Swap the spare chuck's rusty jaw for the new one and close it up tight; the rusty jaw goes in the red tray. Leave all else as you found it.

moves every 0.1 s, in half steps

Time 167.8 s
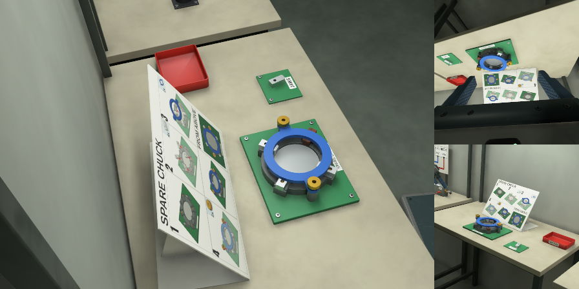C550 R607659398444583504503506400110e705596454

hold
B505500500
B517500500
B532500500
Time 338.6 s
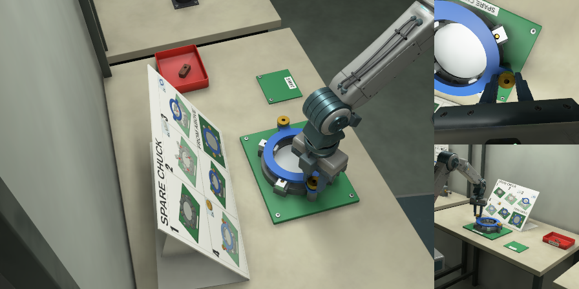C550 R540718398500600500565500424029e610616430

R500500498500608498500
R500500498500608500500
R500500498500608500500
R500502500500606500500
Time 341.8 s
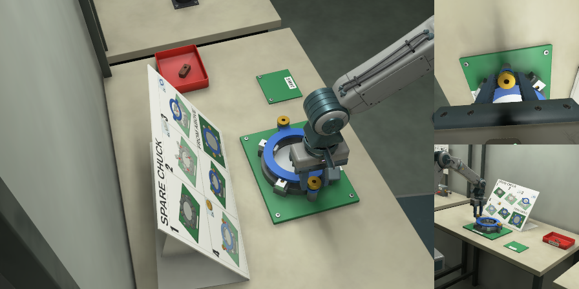C550 R540719398501600500404500470039e615617415

R500500500500394500500
R500498500500394500500
R500498500500392502500
R500500500498392500500
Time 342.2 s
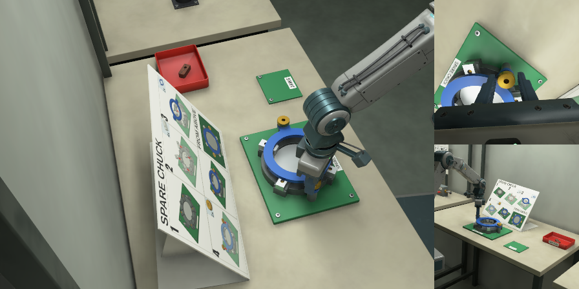C550 R540718398500600500456500410039e614616421

R500500500500394500500
R500500502500394500500
R502500500500392500500
R500500500500392500500
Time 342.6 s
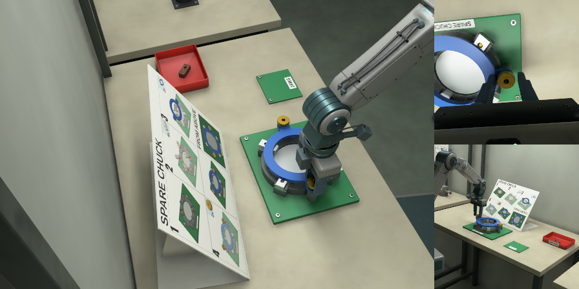C550 R540718398501600500535500406039e611616427

R498500500500394500500
R500500500500394500500
R500500500500392500500
R500500500500392500500
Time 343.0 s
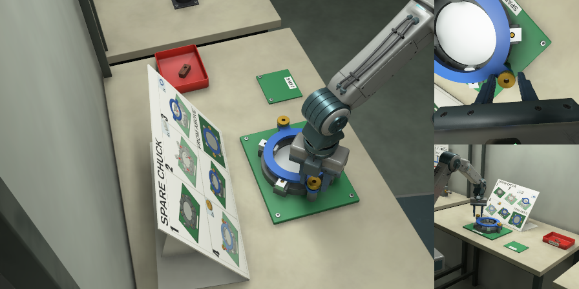C550 R540718398501600500592499462039e609616432

R500500500500394500500
R500500500500394500500
R500500500498394500500
R500500500498392500500
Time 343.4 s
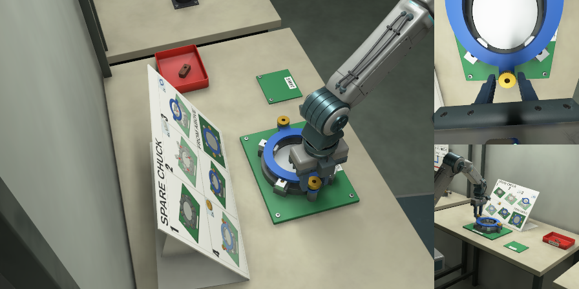C550 R540718398501600499592499540039e606617438

R500500502500392502500
R500500500500394502500
R502500500500394500500
R500500500500392500500
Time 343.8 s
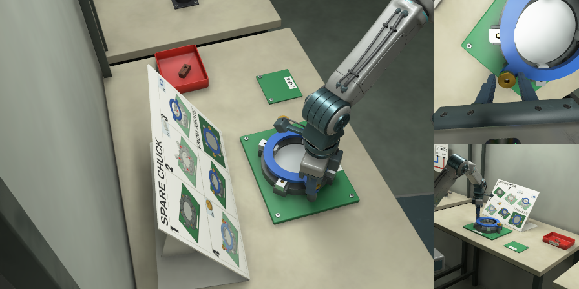C550 R540718398500600500543500590039e604619444

R500500500500392500500
R500500500500394500500
R500500500500402500500
R500500500500438500500
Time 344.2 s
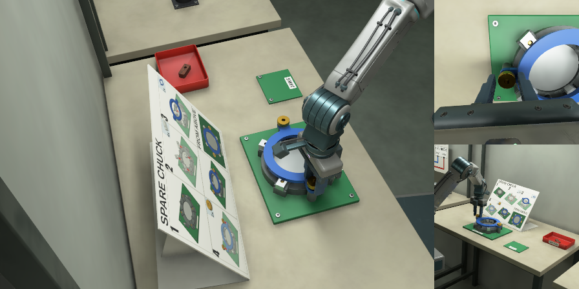C550 R540718398500600500466500594039e600622451

R500500500500478500500
hold
hold
R500500500500500500462
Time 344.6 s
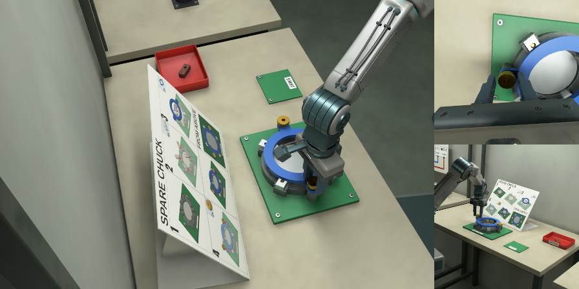C550 R540718398500600500457500590038e600622451

hold
hold
hold
R502500500500526500500
R500500500500570500500
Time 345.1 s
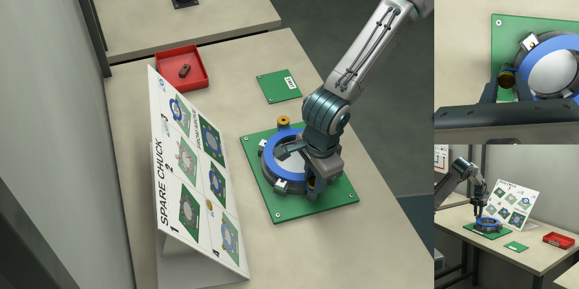C550 R540718398500600500459500591029e600622451

R500500500498598500500
R502500500498606500500
R502500500500608500500
R502500500500610498500
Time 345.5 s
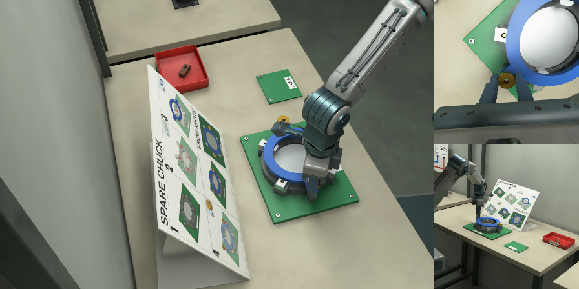C550 R540718398500600500539500592029e603619445

R500500498500610498500
R500500498500608500500
R500500498500608500500
R500500498500608500500
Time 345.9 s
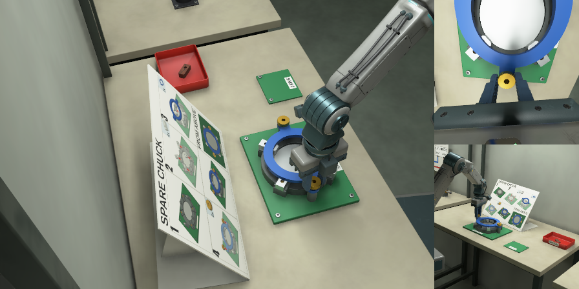C550 R540719398501600500590500543029e606617438

R500500498500608500500
R500500498500608500500
R500500498500608500500
R500500498500608500500
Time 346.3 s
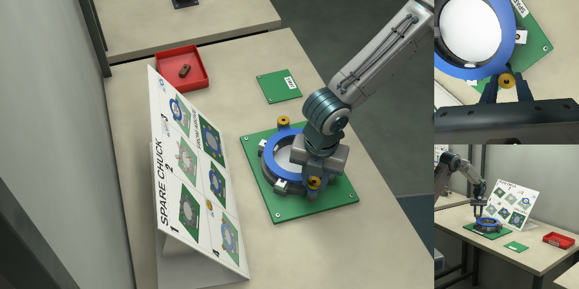C550 R540719398500600500589500454029e609616433

R500500498500608498500
R500500498500608498500
R500500498500608500500
R500500498500610500500
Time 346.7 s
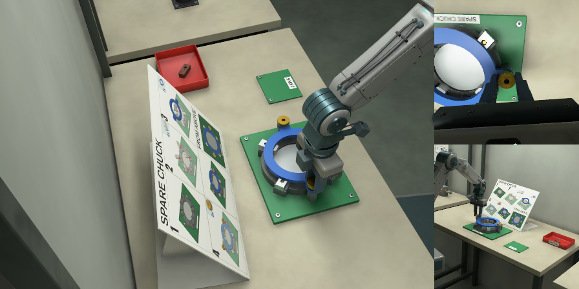C550 R540719398501600500526500404029e611616427

R500500498498610500500
R500500500500608500500
R500500500500608500500e510502467
R500500500500608500500
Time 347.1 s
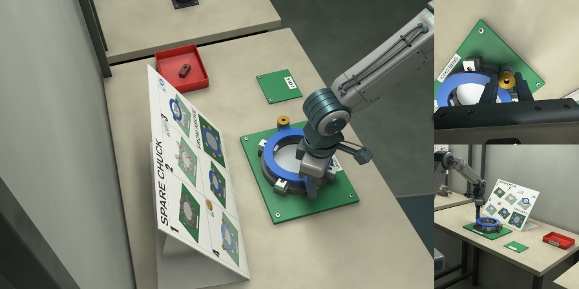C550 R540719398501600500456500410029e613616421

R500500500500608500500
R500500500500608500500
R500500500500608500500
R500500500500608500500
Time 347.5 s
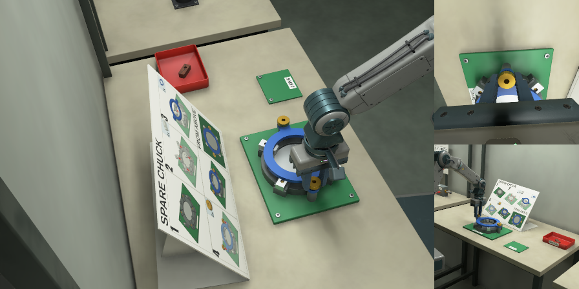C550 R540719398500600500404500471029e616617414

R500500500500608498500
R500500500500610498500
R500500500500604500500
R500500500500594500500
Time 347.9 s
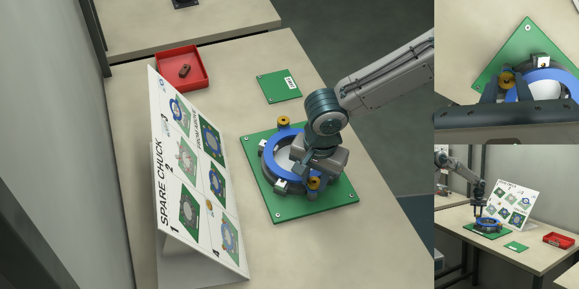C550 R540719398500600500419500558029e618619408

R502500500500584500500
R502500500500574498500
R502500500500562498500
R502500500500550500500
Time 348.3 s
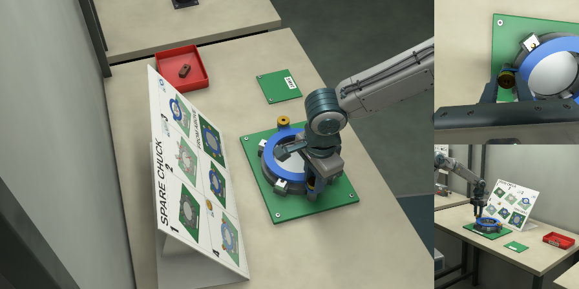C550 R540719398500600500456500590029e619620404

R502500500500534500500
R502500500500516500500
hold
hold
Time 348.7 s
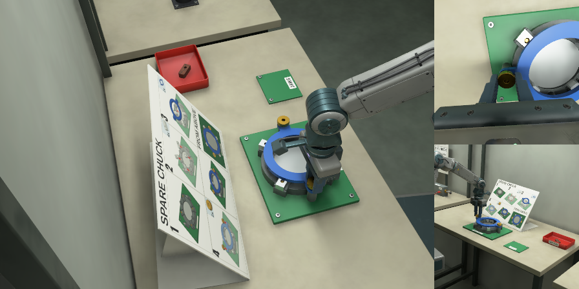C550 R540719398500600500475500597029e619621402

R500500498500502500515
hold
R500500500
hold
hold
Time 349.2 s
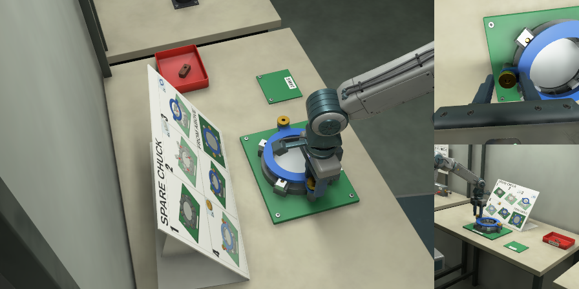C550 R540719398500600500476500597044e619621402

hold
R500486502
R500472502499500502500
R501454504497500515500
R503442505495502528500e565458515
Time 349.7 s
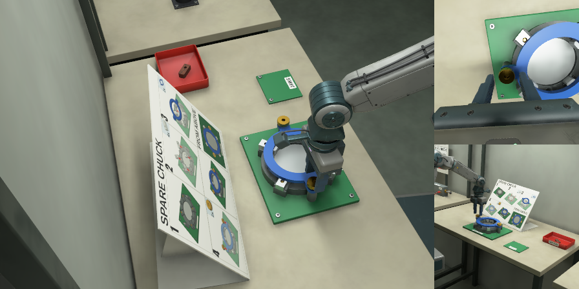C550 R540713398495600499476500597044e623617404

R507440511491504539500e583454513
R508448517492504543540e588456516
R508456525492504543540e584458525
R512462532490504544540e577462539
